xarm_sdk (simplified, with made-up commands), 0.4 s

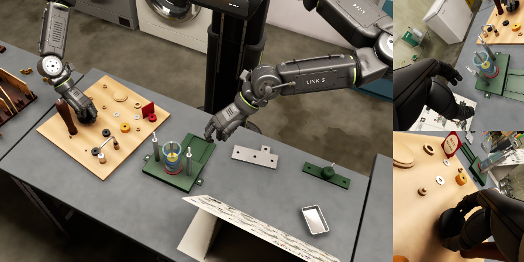R 457 -322 40, 14 0 -99, 1 100 0, 48, tips 13 8 105, 20 68 105, 5 69 105, -9 34 52, -18 33 47. L 437 168 221, 0 0 -100, -77 64 0, 50, tips 13 -8 104, 20 -71 105, 5 -71 105, -8 -34 56, -18 -33 50. Base. Camera 964 340 985, -53 -25 -81, -45 89 2
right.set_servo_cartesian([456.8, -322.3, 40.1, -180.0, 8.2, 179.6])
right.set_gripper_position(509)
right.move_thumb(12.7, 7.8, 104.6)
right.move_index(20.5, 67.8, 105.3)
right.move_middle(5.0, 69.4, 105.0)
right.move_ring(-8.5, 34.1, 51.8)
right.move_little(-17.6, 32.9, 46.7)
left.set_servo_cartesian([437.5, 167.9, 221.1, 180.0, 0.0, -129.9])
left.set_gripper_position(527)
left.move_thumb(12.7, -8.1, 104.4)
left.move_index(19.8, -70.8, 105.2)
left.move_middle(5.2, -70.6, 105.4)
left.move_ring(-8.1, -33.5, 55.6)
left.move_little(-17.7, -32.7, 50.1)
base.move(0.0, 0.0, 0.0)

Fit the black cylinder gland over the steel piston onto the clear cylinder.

right.set_servo_cartesian([463.4, -252.0, 96.3, -179.7, 8.1, 168.1])
right.set_gripper_position(357)
right.move_thumb(13.9, 28.0, 101.7)
right.move_index(19.2, 57.6, 104.1)
right.move_middle(5.0, 59.8, 103.0)
right.move_ring(-8.5, 34.1, 49.6)
right.move_little(-17.7, 33.9, 43.8)
left.set_servo_cartesian([437.3, 167.8, 221.1, 180.0, 0.0, -129.9])
left.set_gripper_position(529)
left.move_thumb(12.7, -8.0, 104.4)
left.move_index(19.8, -71.0, 105.2)
left.move_middle(5.2, -70.5, 105.4)
left.move_ring(-8.2, -33.5, 55.6)
left.move_little(-17.8, -32.5, 49.3)
